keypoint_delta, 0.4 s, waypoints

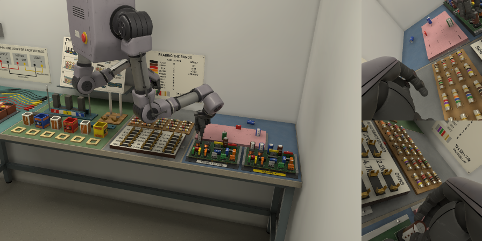R 122 784 1549, 0 100 -1, -31 1 95, 16, tips 15 30 124, 22 61 125, 5 61 125, -12 43 55, -28 40 51. L -134 686 1827, 0 100 1, -100 0 0, 21, tips 14 -22 124, 23 -72 125, 5 -44 74, -11 -40 66, -27 -38 59. Base. Camera 844, 1 42 91, 100 -3 0

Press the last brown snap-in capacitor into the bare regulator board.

R500510500495499514505499486t506539481i498479491m500476486r500500500l500500500 L500500500504500500495500500t500500500i500500500m500500500r500500500l500500500 B500500500
